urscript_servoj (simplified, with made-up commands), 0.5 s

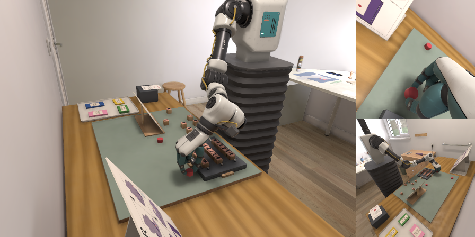R joints 26 21 63 -17 -79 75, 493 -511 54, 0 0 -100, 16 -99 0, 10, tips 15 29 124, 15 63 125, 7 44 68, -10 40 61, -21 40 55. Torso joints 436. Base. Camera 1063 -714 534, -86 25 -44, 27 96 2
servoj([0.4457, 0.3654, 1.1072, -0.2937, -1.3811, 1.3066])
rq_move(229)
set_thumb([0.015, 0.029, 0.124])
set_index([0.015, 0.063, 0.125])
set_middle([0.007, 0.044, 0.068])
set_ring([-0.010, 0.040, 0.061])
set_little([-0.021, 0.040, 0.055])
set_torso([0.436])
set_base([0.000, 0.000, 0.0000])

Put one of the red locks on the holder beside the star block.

servoj([0.3984, 0.2975, 1.3249, -0.3504, -1.5588, 1.2873])
rq_move(255)
set_thumb([0.016, 0.041, 0.120])
set_index([0.017, 0.051, 0.121])
set_middle([0.007, 0.044, 0.064])
set_ring([-0.009, 0.041, 0.057])
set_little([-0.021, 0.040, 0.052])
set_base([0.000, 0.000, -0.0003])
